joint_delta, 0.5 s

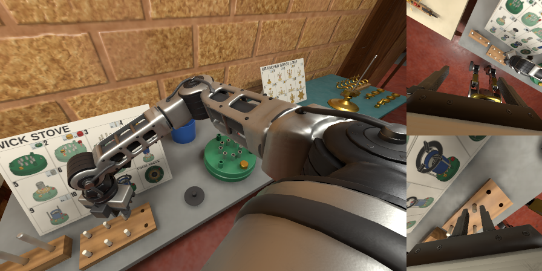R joints 82 18 -107 94 -100 72 128, 408 -32 65, 1 0 -100, -76 -65 0, 26. L joints 137 44 -105 95 125 -106 52, 393 209 456, 0 0 -100, 0 -100 0, 110. Torso joints 439. Base. Head -46 41. Camera 99 -60 540, 52 -54 -66, -72 -70 0

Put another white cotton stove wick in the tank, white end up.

R482494491484484485498500 B500500500 E500500
